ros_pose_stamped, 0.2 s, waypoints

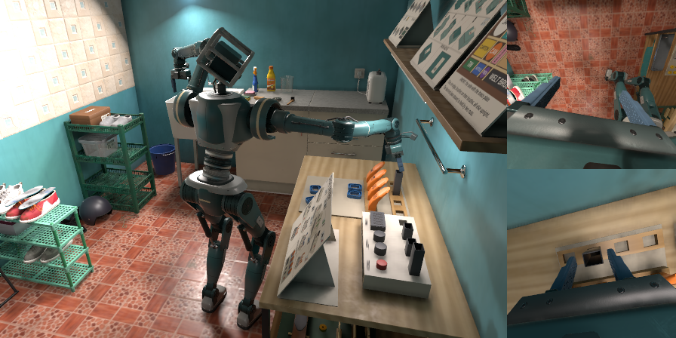R 360 -745 166, 9 -33 -94, -97 -26 1, 57. L 314 474 412, 0 0 -100, 0 -100 0, 110. Base. Camera -1259 -900 870, 78 45 -43, 49 -87 -3
right_pose: {position: {x: 0.3601, y: -0.7447, z: 0.1663}, orientation: {x: 0.782, y: -0.598, z: 0.137, w: 0.108}}
right_gripper: {position: 0.0570}
left_pose: {position: {x: 0.3139, y: 0.4744, z: 0.4118}, orientation: {x: -1.000, y: 0.001, z: 0.000, w: 0.001}}
left_gripper: {position: 0.1100}
base: {forward: 0.0000, left: 0.0000, turn_left: 0.000}

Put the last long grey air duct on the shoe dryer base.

right_pose: {position: {x: 0.3613, y: -0.7471, z: 0.1327}, orientation: {x: 0.782, y: -0.598, z: 0.137, w: 0.108}}
left_pose: {position: {x: 0.3139, y: 0.4746, z: 0.4115}, orientation: {x: -1.000, y: 0.001, z: 0.000, w: 0.001}}
base: {forward: -0.0007, left: -0.0002, turn_left: 0.000}
